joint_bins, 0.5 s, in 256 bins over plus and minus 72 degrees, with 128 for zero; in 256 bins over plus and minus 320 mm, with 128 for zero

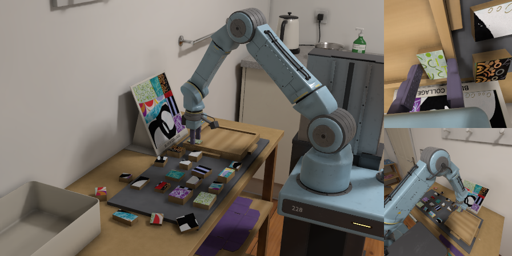R joints 101 44 -3 104 -6 37 -27, -63 -498 53, -1 0 -100, 100 0 -1, 39. Torso joints 544. Camera 1424 166 757, -85 -38 -37, -42 91 3

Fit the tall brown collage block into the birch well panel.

123 124 127 126 127 135 130 137 128
